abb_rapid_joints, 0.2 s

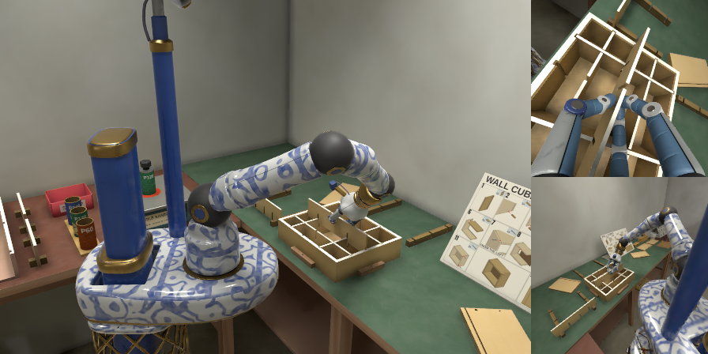R joints 22 57 55 102 -2 47 -10, 421 281 106, -36 57 -73, 85 53 -1, 1, tips 0 -14 146, 5 2 146, -5 2 146. Torso joints 538. Base. Camera 216 -1082 838, -2 92 -40, 100 1 -1
MoveAbsJ [21.8,56.8,54.8,102.1,-2.1,47.4,-9.8], vmax, fine, tool0;
g_MoveTo 0.5;
Set_thumb [0.0,-13.7,145.6];
Set_index [4.7,2.1,146.2];
Set_middle [-5.4,2.4,146.1];
Set_torso [537.9];
Set_base [0.0,0.0,0.0];

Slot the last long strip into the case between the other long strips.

MoveAbsJ [21.1,55.4,54.4,102.6,-2.3,47.2,-8.8], vmax, fine, tool0;
g_MoveTo 0.0;
Set_thumb [0.0,-14.7,145.6];
Set_index [5.7,2.1,146.2];
Set_middle [-6.4,2.4,146.1];
